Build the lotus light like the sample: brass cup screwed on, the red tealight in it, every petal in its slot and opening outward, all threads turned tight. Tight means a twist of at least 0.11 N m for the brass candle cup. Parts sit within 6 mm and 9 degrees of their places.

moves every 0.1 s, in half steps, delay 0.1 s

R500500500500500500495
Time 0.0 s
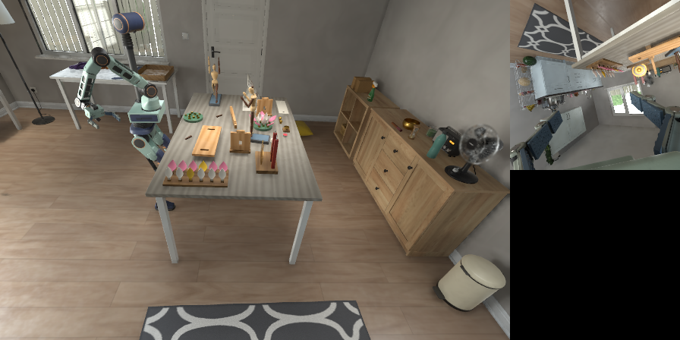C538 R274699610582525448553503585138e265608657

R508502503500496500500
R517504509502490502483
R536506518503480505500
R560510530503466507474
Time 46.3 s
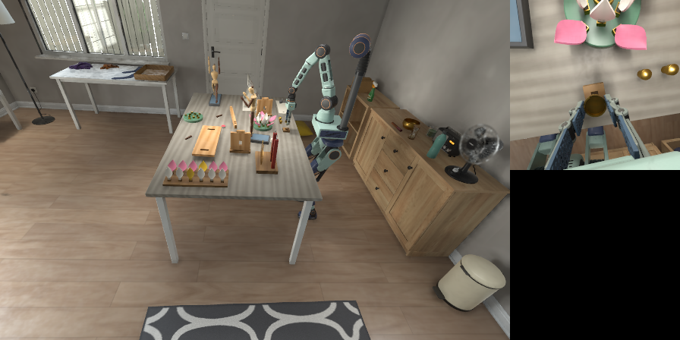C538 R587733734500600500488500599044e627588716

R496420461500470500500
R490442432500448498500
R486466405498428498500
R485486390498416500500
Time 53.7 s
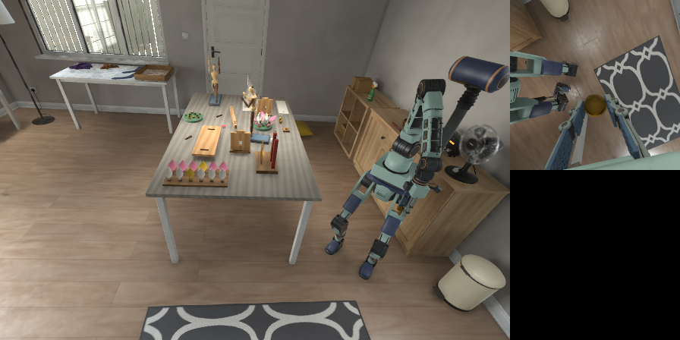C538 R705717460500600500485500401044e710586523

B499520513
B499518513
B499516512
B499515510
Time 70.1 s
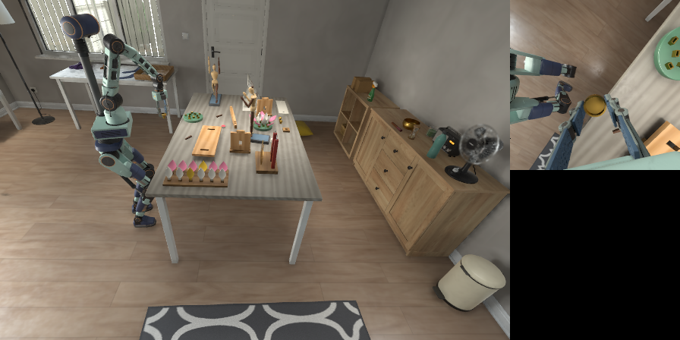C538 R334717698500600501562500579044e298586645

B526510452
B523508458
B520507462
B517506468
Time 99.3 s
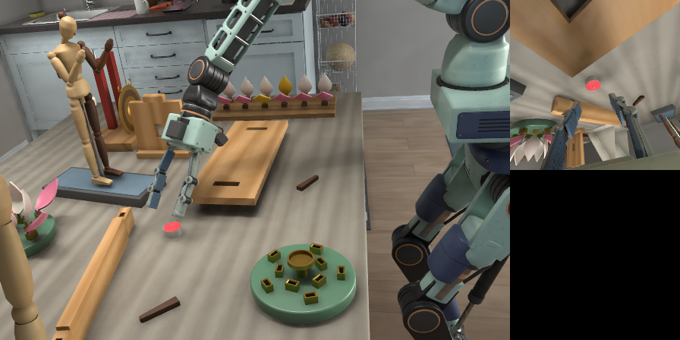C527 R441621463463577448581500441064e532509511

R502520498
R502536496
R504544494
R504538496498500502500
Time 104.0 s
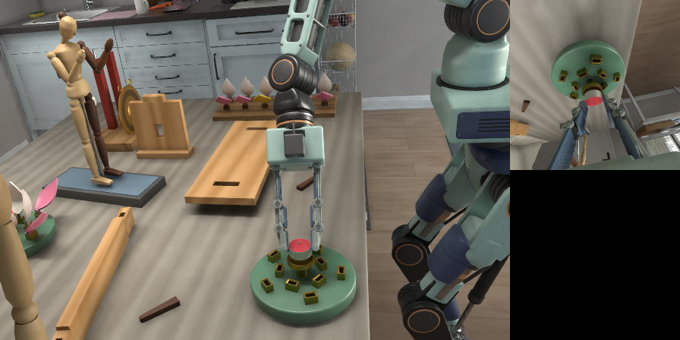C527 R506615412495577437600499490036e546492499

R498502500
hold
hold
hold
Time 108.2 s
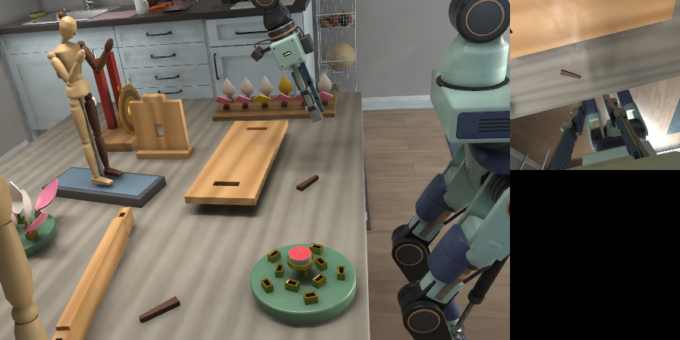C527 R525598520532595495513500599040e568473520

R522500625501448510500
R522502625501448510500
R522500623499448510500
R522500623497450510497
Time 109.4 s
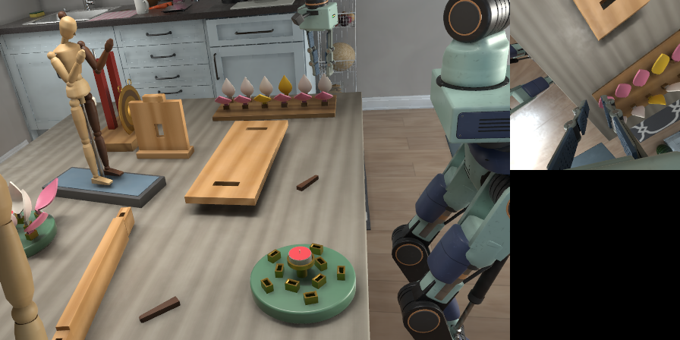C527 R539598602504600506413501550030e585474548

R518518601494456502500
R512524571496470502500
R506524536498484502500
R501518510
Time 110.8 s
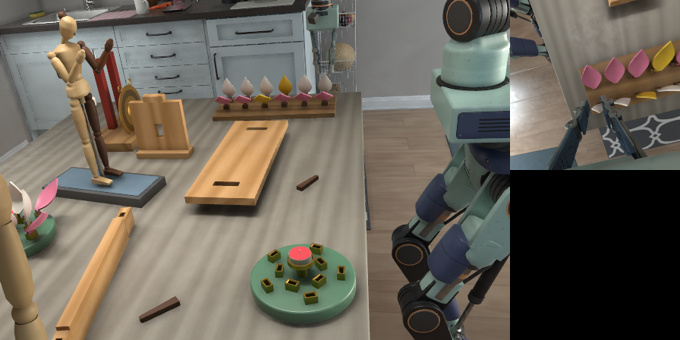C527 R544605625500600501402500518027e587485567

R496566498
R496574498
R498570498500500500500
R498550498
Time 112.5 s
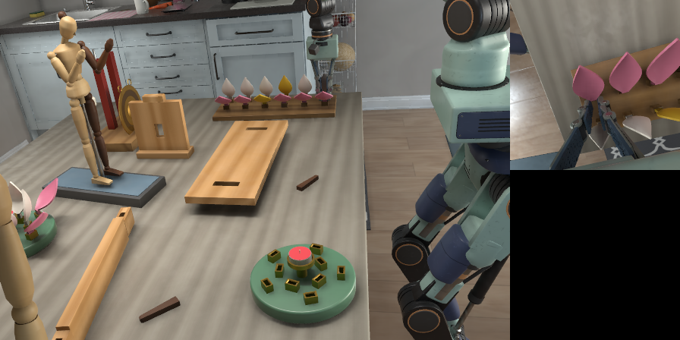C527 R543627624501600500402500517013e582495575

hold
R500488498
R500470498
R500442500
R500418500
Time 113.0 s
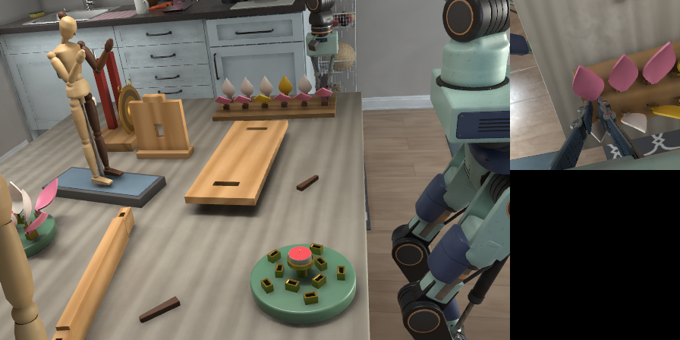C527 R543622624501600500402500517013e583493574

R500402496
R497400488
R489420457498506500500
R481448421498512500500
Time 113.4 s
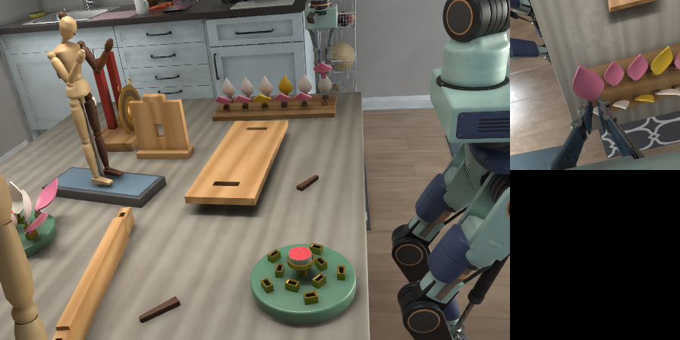C527 R542601622500600501402500518013e587484566

R475474395498514500500
R473492383498514500500
R471500382498514500500
R471500384498516500500
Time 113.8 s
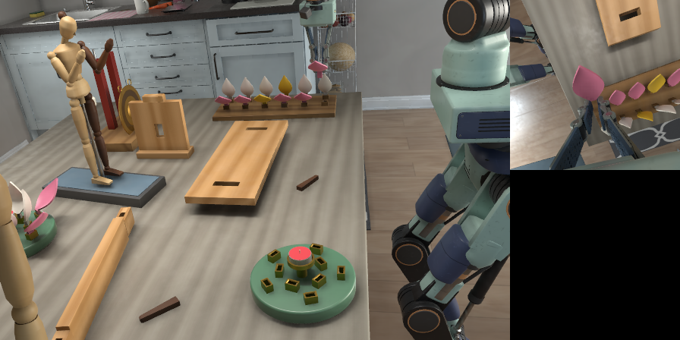C527 R537597599500600500404500528013e588474551

R473500381498516500500
R472502379496516500500
R473500381496516500500
R473500383498514500500
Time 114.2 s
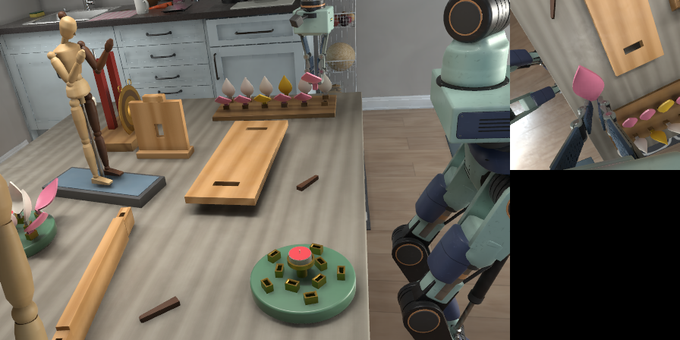C527 R531597572500600500408500540013e588469539

R473500381498514500500
R471500382498516500500
R471500384498516500500
R472500379498516500500
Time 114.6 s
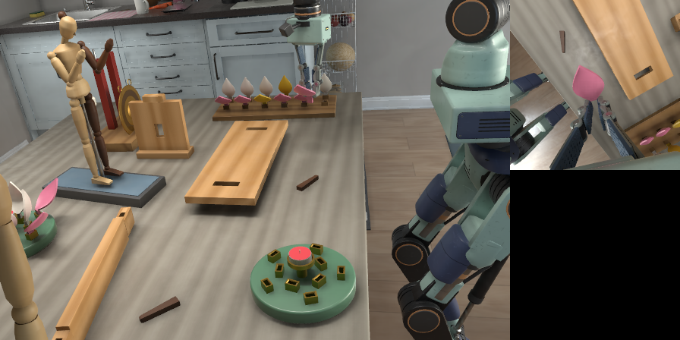C527 R525597546500600500414500550013e587467529

R473500381498516502500
R473500381496516502500
R471500382496514500500
R471500384498514500500
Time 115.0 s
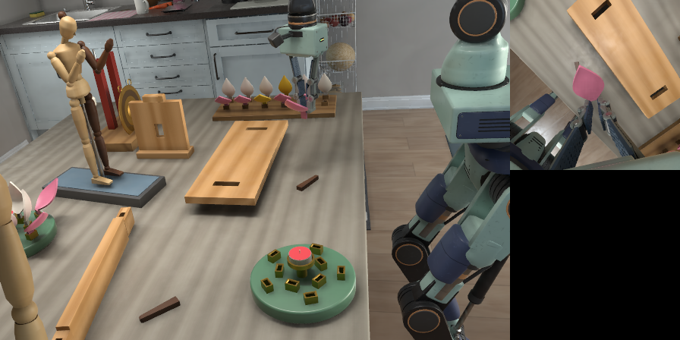C527 R519596520499600499420500560013e585466522

R473500383498516500500
R473500381498516500500
R470500380498516502500
R471500382498516502500
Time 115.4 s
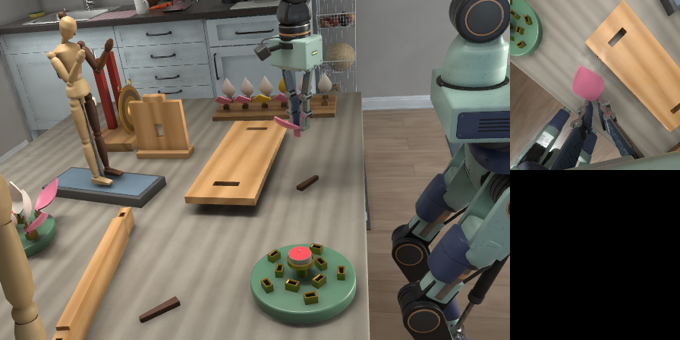C527 R513597494499600499428500569013e578468515

R473500381498516502500
R473500381496516502500
R473500383498514500500
R473500381498516500500
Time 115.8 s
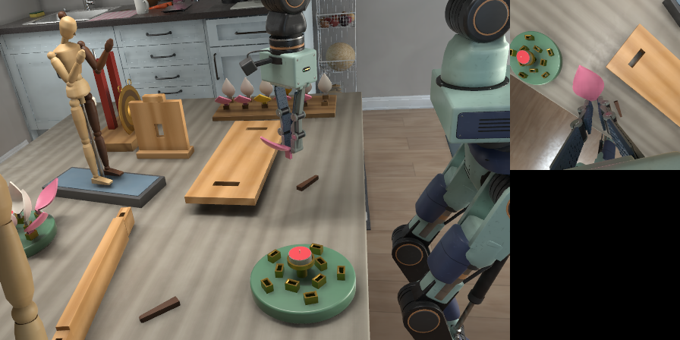C527 R507597467498600499437500577013e569472507

R473502383498516502500
R473500381498516502500
R471500382498514502500
R470500380498514502500
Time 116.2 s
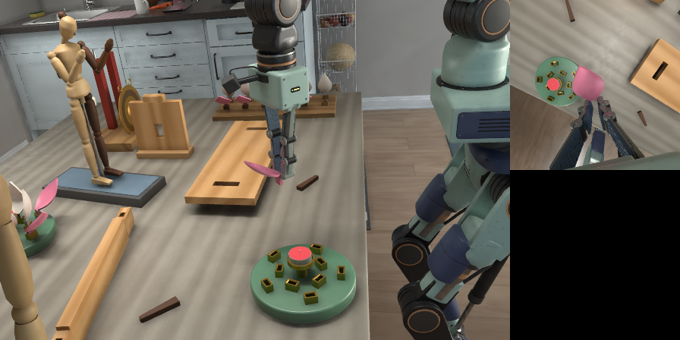C527 R501597441498600499446500584013e560480494

R473500381498516502500
R475506385498516502500
R478528401498512502500
R481554419498510502500
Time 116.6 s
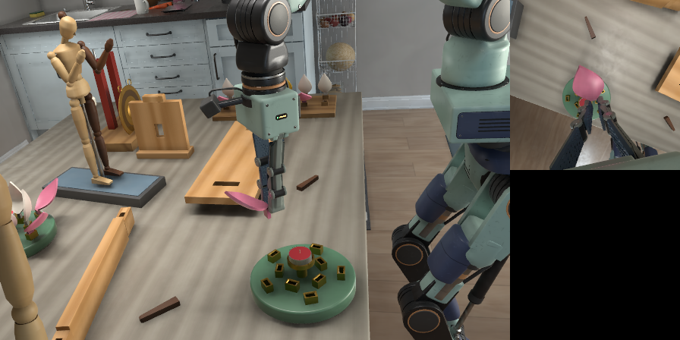C527 R496598415498600499456500590013e553492478

R487574453
R493580482498502502500
R496560498
R500536502
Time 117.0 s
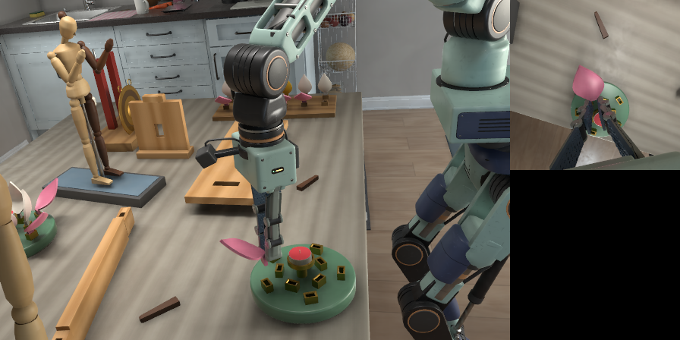C527 R493613407497600499460500592013e548505467

R500516502
R500508502
hold
hold
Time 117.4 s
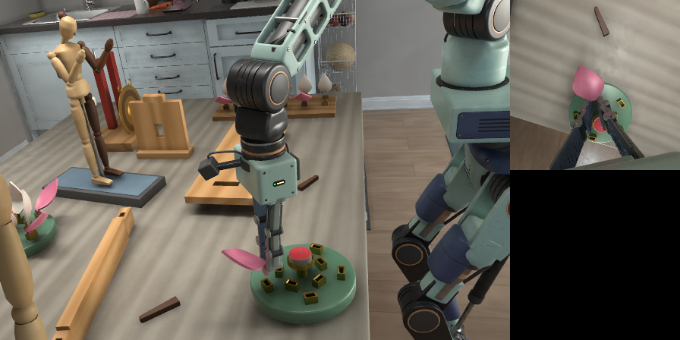C527 R493617407497600499460500592013e547507467

hold
R500510498500498498500
R500518498500494498500
R500526498e486518503
R500526500500498498500e488518501
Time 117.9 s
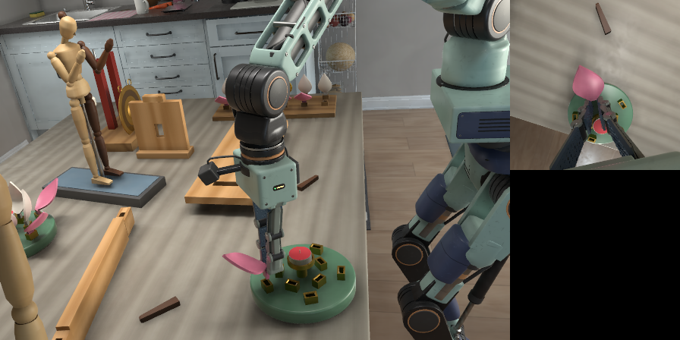C527 R493619407498600499458500591013e546509467

R500524500e492516497
R500518500
R500510500
R500504502
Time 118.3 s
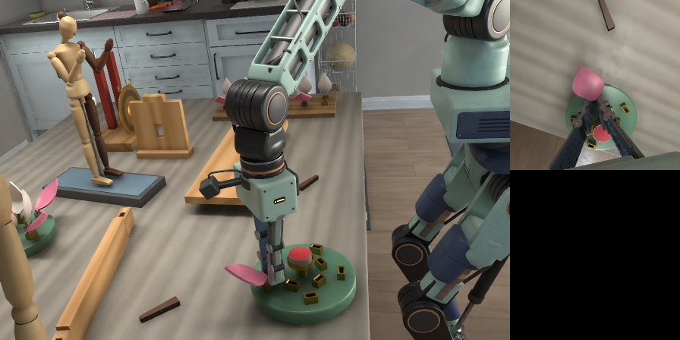C527 R493624406499600499457501590013e544512466

R500504500
hold
hold
R500504500500500500514
hold
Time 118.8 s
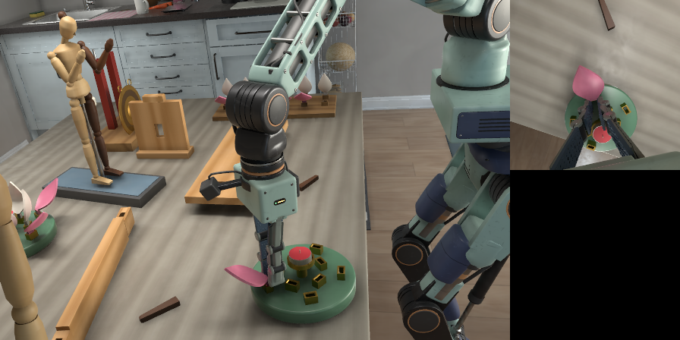C527 R493624406499600498457501590013e544513466

hold
hold
R500492500
R500478500
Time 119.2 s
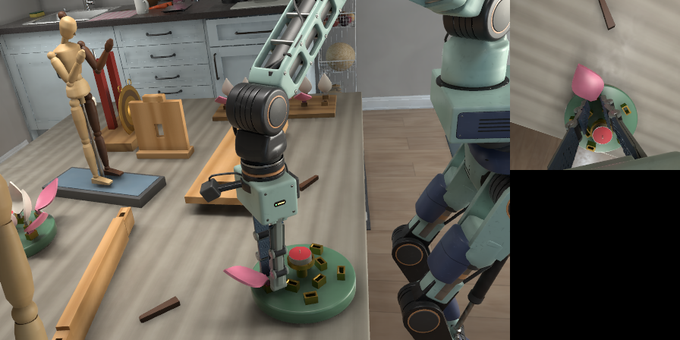C527 R493625406499600499457501590027e544513466

R500452500
R500426500
R500404508
R503400522500498500500
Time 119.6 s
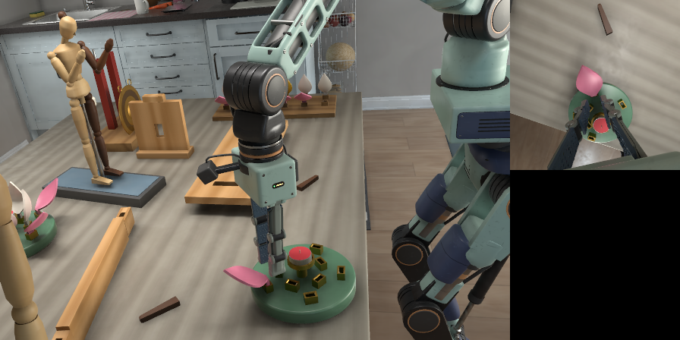C527 R493615406499600498457501590027e546508468

R507418552500492500500
R516456589502488498500
R517484615502486498500
R520496625502486498500
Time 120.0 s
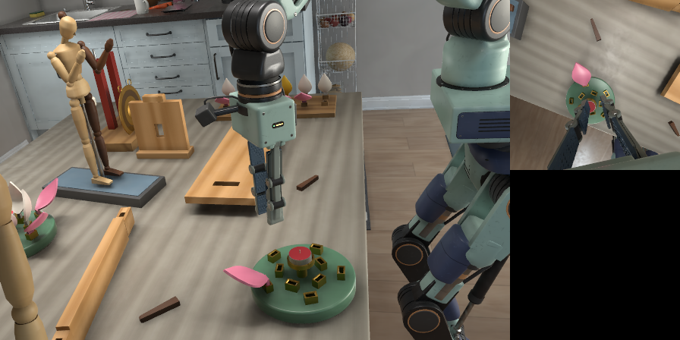C527 R495598418498600498453501588027e551494478

R520500625500484498500
R520500625500484498500
R520500623502486500500
R520500623502486500500
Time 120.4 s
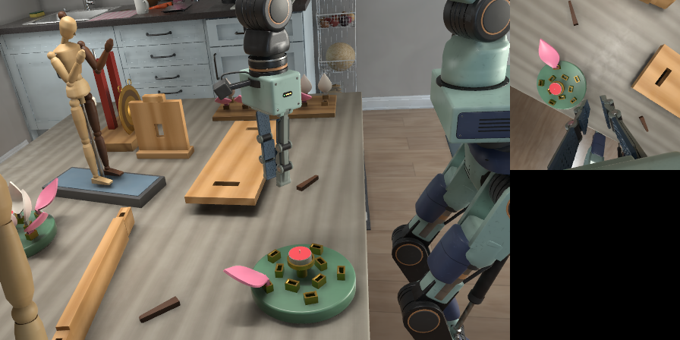C527 R499598446499600498442501582027e558482495

R520500627502484498500
R520500623502484498500
R520502625502484498500
R520500623502486498500
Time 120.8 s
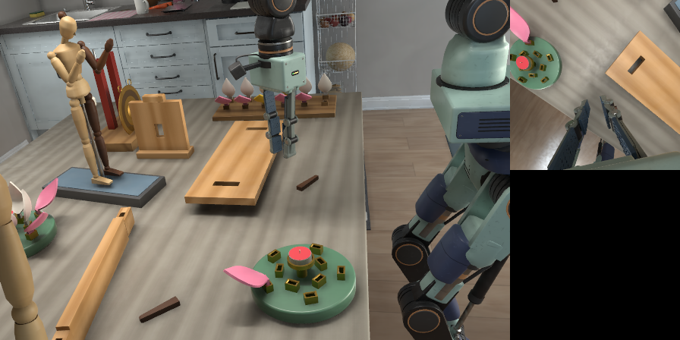C527 R504598473499600498433501574027e566474508

R518500625502486500500
R520500623502484500500
R520500625502484500500
R520500625502484500500
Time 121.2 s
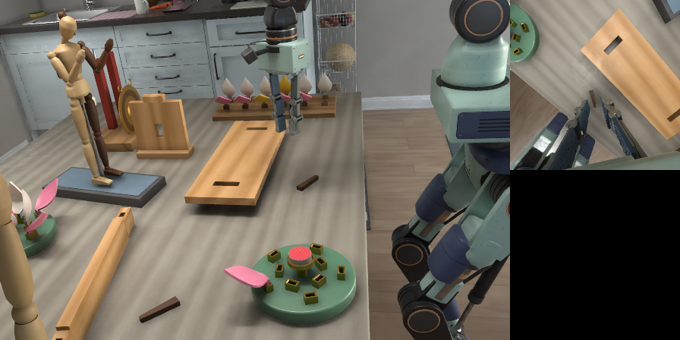C527 R508598501499600498425501566027e573471519

R520500623502484498500
R520500625504484498500
R520500625502484500500
R522500625502484500500
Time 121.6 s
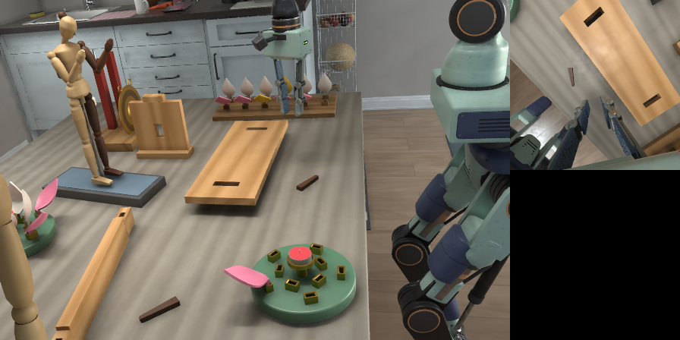C527 R512598528500600499418501557027e578470527

R522500625502486500500e511508547
R520500625502486500500
R518500625502484500500
R520502625502484500500
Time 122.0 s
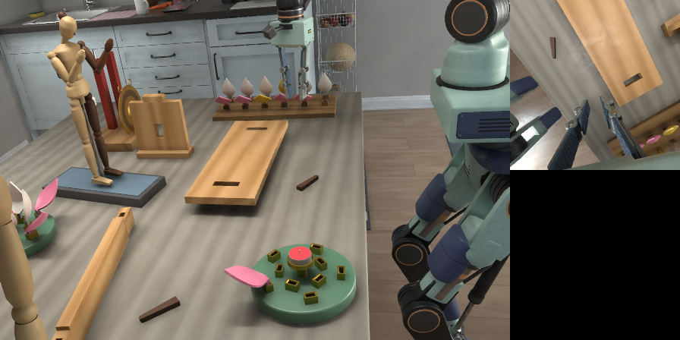C527 R516598556500600498412501547027e581471537

R520502623502484500500
R520500623502484500500
R520500623502486500500
R520500625502484500500
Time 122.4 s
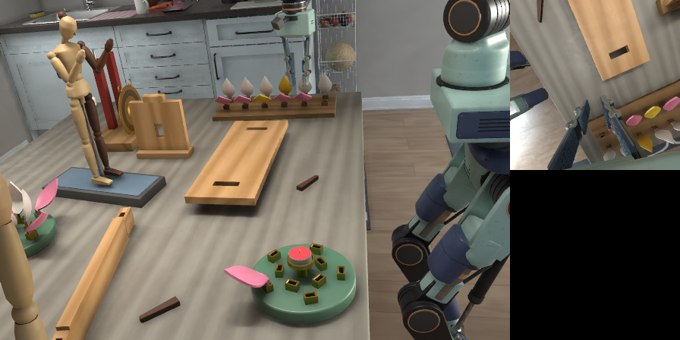C527 R520598583500600499406501535027e582476549

R520500625502484500500
R520500625502484500500
R517510615502486500500
R516526597504488500500
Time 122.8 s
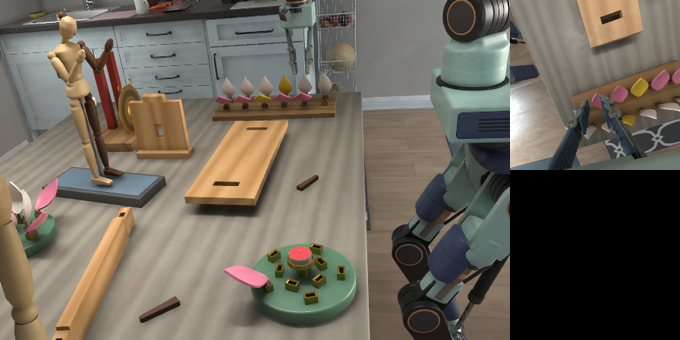C527 R525598611501600499403501524027e583484563

R510532567504492502500
R504528532
R500520508
R498514500502500500500
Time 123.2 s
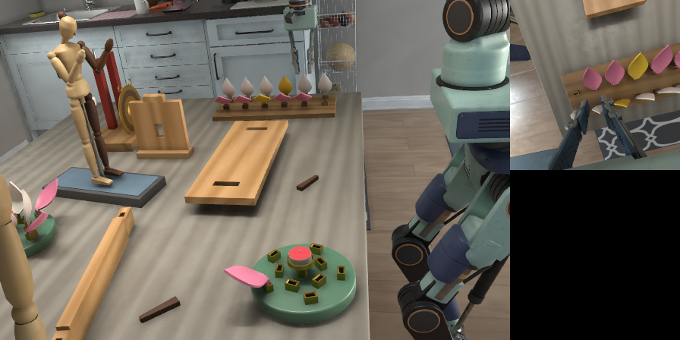C527 R527604627500600499402500518027e582492572

hold
R500504500
hold
hold
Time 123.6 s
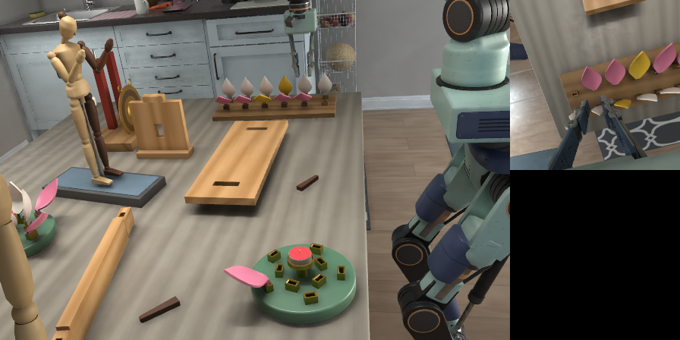C527 R527606627500600500402500518027e582493573

hold
hold
R498510500
R498524500
R498546498
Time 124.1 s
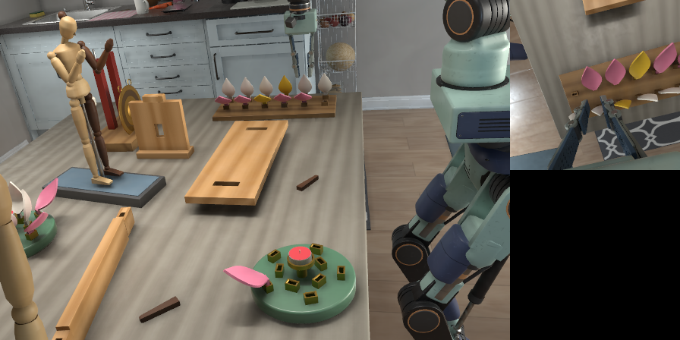C527 R527607627500600500402500518027e581493573

R498562498
R498568500
R498566500
R498548500500500500500
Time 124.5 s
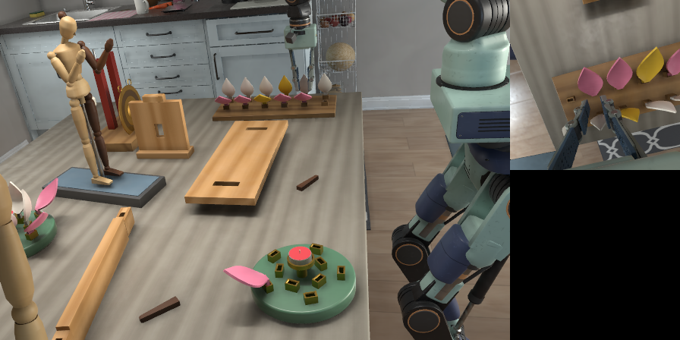C527 R526619627500600500402500518027e579499577

R498528500500500500480
R500512500
R500506498
hold
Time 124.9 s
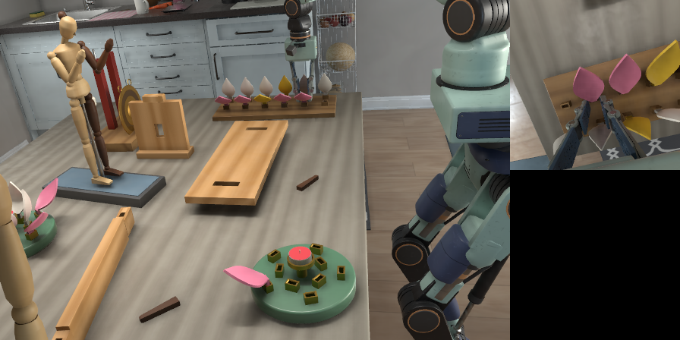C527 R526627627500600500402500518020e577503579

R498502496
hold
hold
R498488496
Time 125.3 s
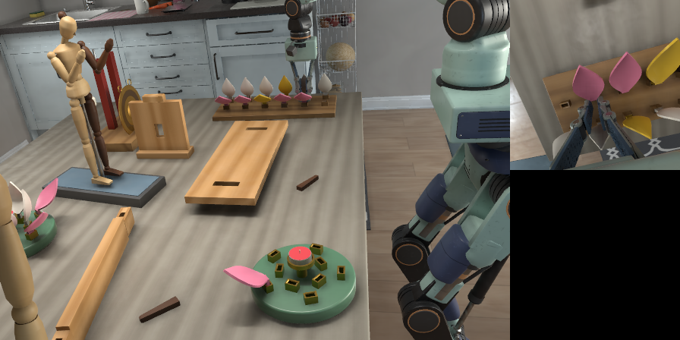C527 R526627627500600500402500518013e577503579

R498468496
R498438496
R500414498
R502398496
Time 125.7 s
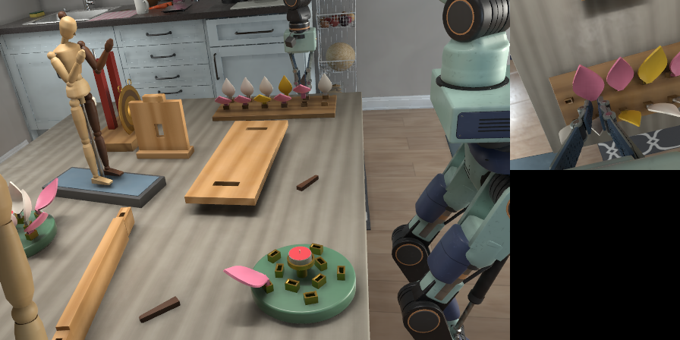C527 R526617626500600500402500518013e578499577

R501398486498496500500
R497424450498488498500
R495452412498482498500
R493478384500478500500
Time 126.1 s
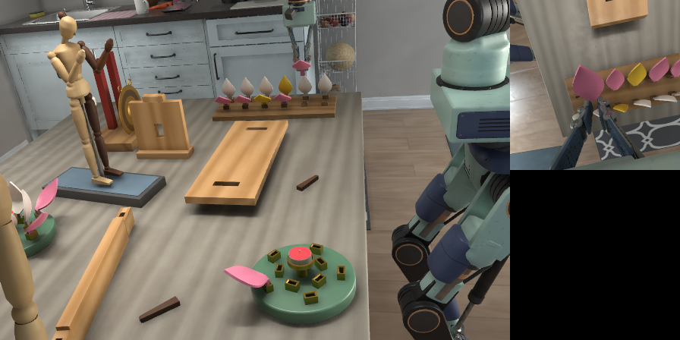C527 R526598619500600500401500512013e583488569

R496494378498476500500
R496500376498474498500
R494500376498474498500
R492502374496474500500
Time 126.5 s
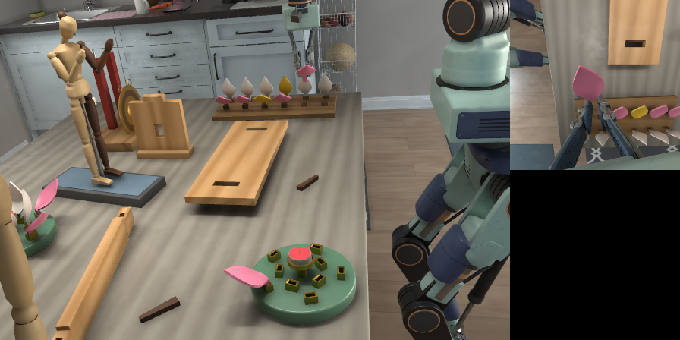C527 R525596592500600500400500493013e586477555

R494500374496474500500
R494500376498476498500
R494500374498476498500
R494500374496474500500
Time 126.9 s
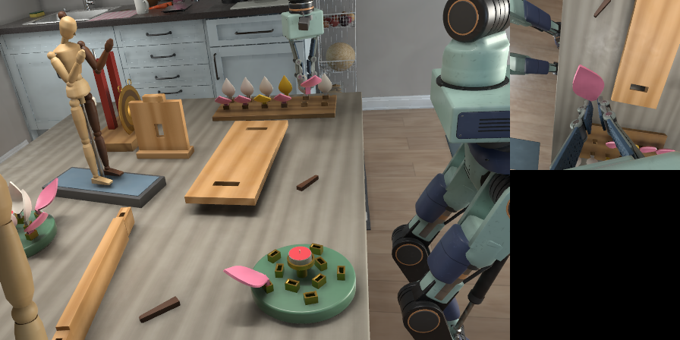C527 R524597564501600500403501474013e587471543

R494500376496474500500
R494500376498476500500
R494500376498476500500
R494500376498474498500
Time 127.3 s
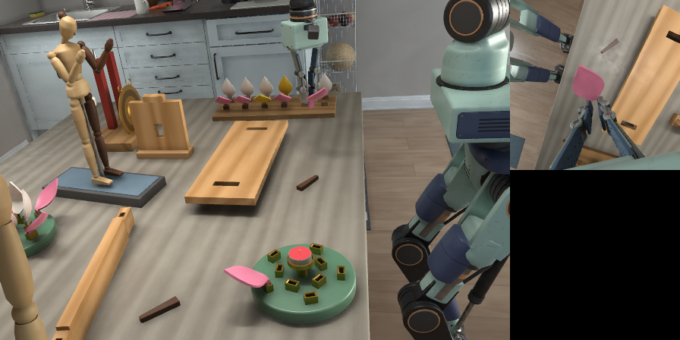C527 R523597536501600499410500456013e587468533

R494500376498474498500
R494502376496476500500
R494500374496474500500
R494500376498474500500
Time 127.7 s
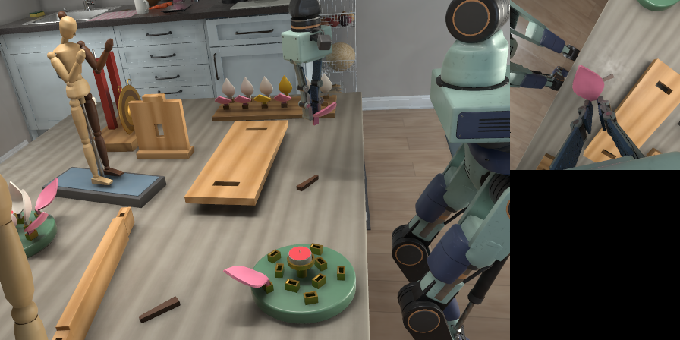C527 R522597509502600499421501439013e584467526

R492500374498474498500
R494500374498476498500
R492500374498476500500
R494500376496474500500
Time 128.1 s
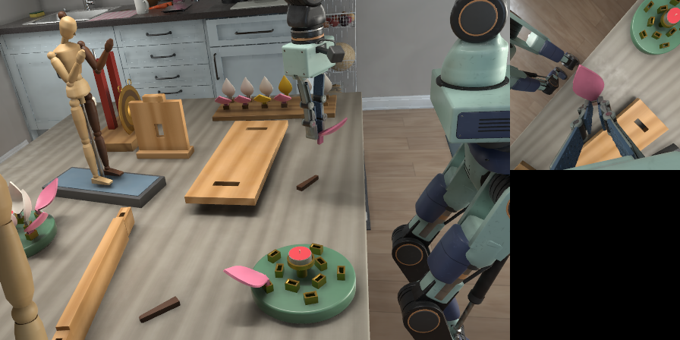C527 R521597481503600499434501425013e576470521

R494500374496474500500
R494500374498476500500
R494500374498474500500
R494502378498474500500
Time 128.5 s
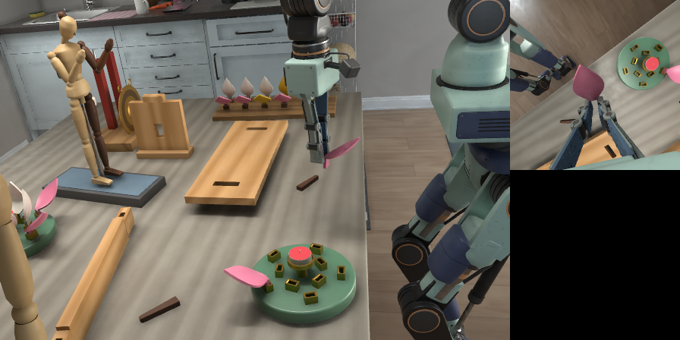C527 R520597453504600499450501413013e564476513

R494500376498474500500
R494500374498476500500
R495504380498476500500
R495526392498478500500
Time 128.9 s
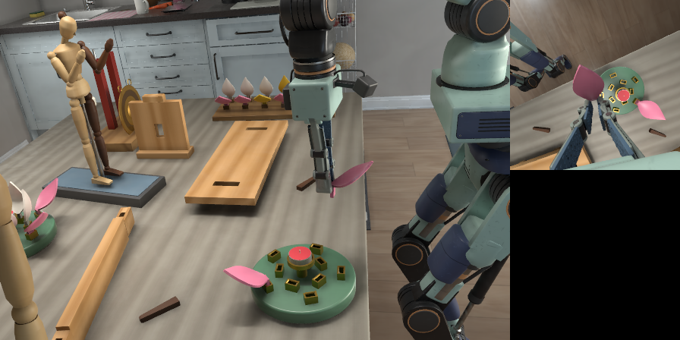C527 R519597426505600499468501405013e552485498

R496550410498482500500
R499574444498488502500
R499582478
R498564498
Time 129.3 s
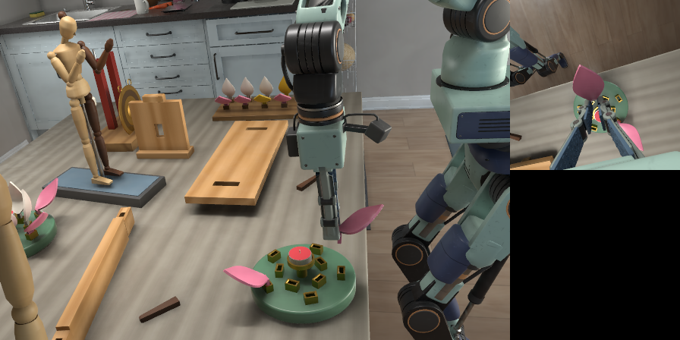C527 R519609409505600500479501402013e545498483

R498536502498500500500
R500516502
R500508502
hold
